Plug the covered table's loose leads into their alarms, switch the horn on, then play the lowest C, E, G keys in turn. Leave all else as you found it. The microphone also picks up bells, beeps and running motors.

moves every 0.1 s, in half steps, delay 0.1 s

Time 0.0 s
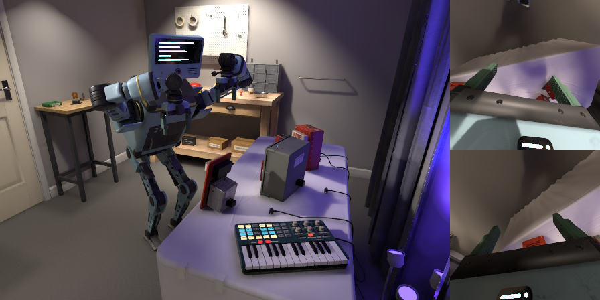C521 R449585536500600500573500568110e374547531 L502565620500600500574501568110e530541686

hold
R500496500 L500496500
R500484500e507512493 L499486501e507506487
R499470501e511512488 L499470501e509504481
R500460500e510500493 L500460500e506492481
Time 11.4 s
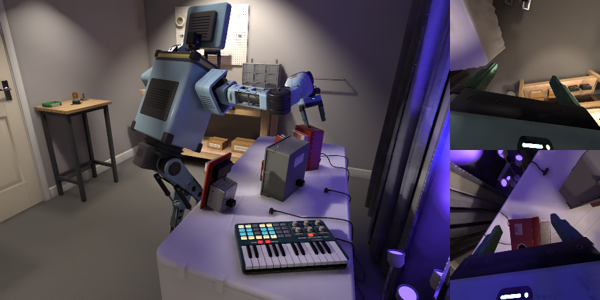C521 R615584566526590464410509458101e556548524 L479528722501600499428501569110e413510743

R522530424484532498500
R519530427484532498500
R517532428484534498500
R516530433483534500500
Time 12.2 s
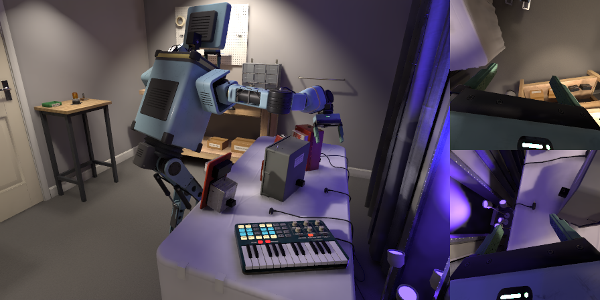C521 R623598534498577436400504508095e560546528 L479528722501600499428501569110e413510743

R506530448484532507500
R504528452484532507500
R501528455486532508500e534492548
R500528456486532508500
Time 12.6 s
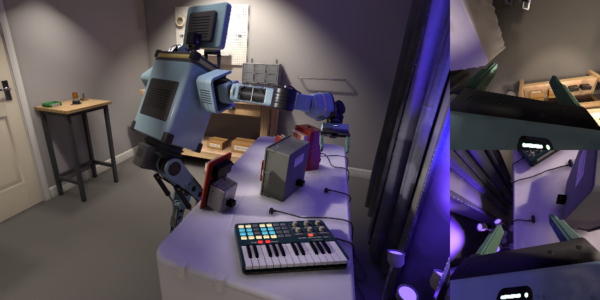C521 R624604525480569430404501529095e566545537 L479528722501600499428501569110e413510743

R502520465489526505500
R499518476493520504500
R499510487496510501500
hold
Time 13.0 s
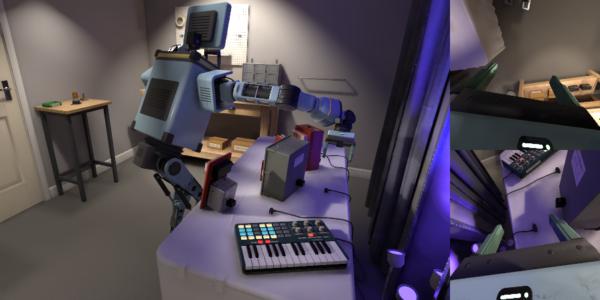C521 R624608518464562430411500546095e571547546 L479528722501600499428501569110e413510743

R501500499500500500500
hold
R500500500
hold
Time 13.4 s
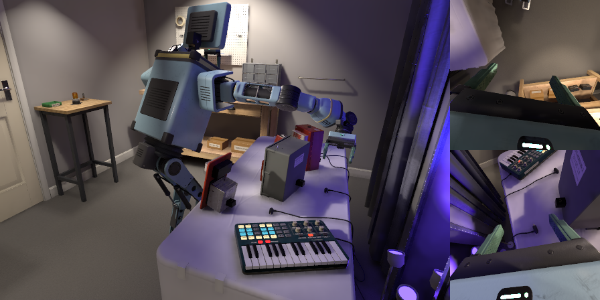C521 R624608517464562430411500546095e571547546 L479528722501600499428501569110e413510743

R499504499500500500470
R492536491503504500500
R482576484507506502460
R475596480508502500460
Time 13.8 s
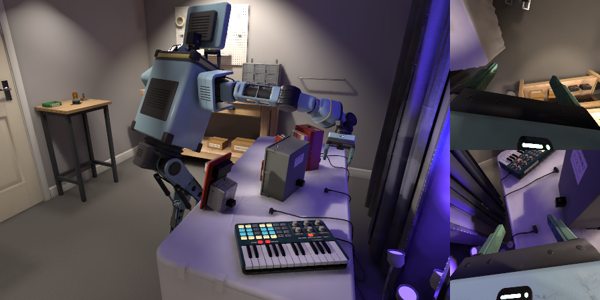C521 R622613516463563432412500548074e572550548 L479528722501600499428501569110e413510743

R472594479510498496470
R474578484509494495500
R478558491504490493500
R487532498
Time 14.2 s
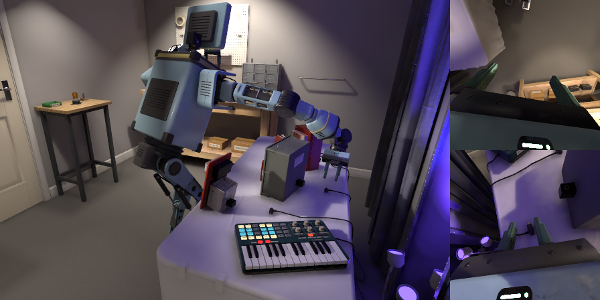C521 R616633512467568434410499544037e569554543 L479527722501600499428501569110e413510743

hold
R500502500
hold
R500502500500500500487
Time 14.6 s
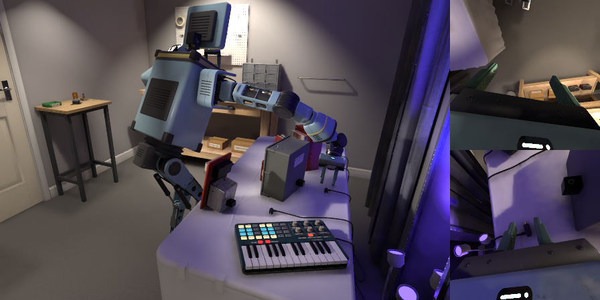C521 R615635512468568434410500543037e569554543 L479528722501600499428501569110e413510743

R501514501500496500500
R500530503500494500500
R500532503
R500526500500498500500
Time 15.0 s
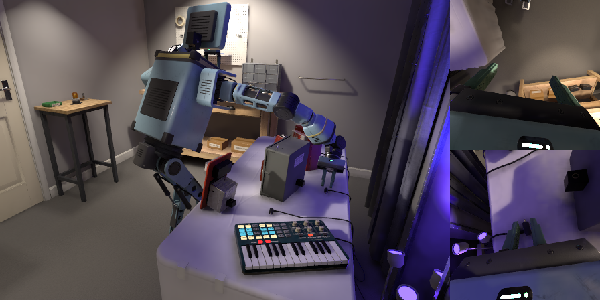C521 R615640512470568433409500541024e570556545 L479528722501600499428501569110e413510743

R500520500
R500514500
R500508500
hold
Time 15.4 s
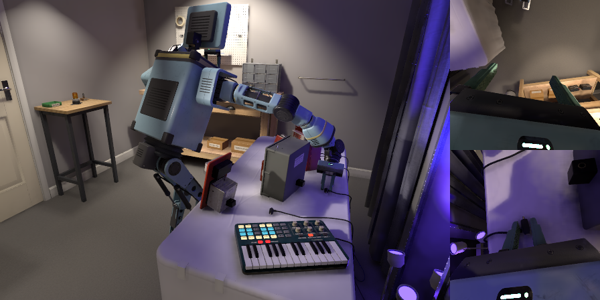C521 R615643512470568433409500541023e570558547 L479528722501600499428501569110e413510743

hold
R500504500
R500508500
hold
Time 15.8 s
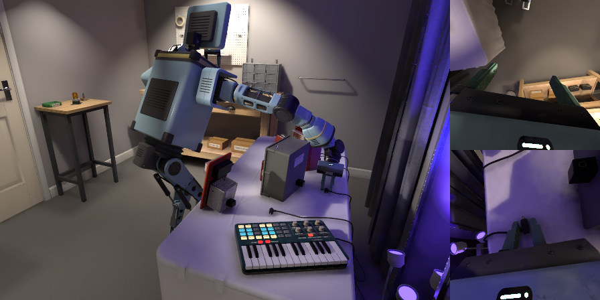C521 R615643512470568433409500541023e570558547 L478528722501600499428501569110e413510743

hold
hold
hold
hold
